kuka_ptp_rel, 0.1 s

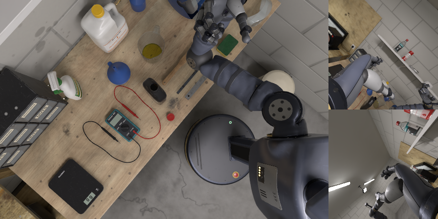R joints 55 38 48 115 -70 84 -87, 291 -366 741, -10 93 37, 96 -1 28, 50, tips 15 14 124, 24 79 125, 6 80 125, -10 40 66, -22 39 59. L joints 87 51 -28 137 -105 63 -50, 359 53 689, 6 -99 -8, -100 -6 -7, 96, tips 15 12 123, 21 -106 124, 4 -106 125, -13 -107 122, -28 -104 102. Torso joints 875. Camera 436 -205 1198, -2 -7 -100, -100 8 1

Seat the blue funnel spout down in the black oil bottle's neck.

R: PTP_REL {A1 -0.05, A2 -2.44, A3 0.15, A4 -1.05, A5 1.88, A6 -0.16, A7 -0.98}
R: GRIP(50.1)
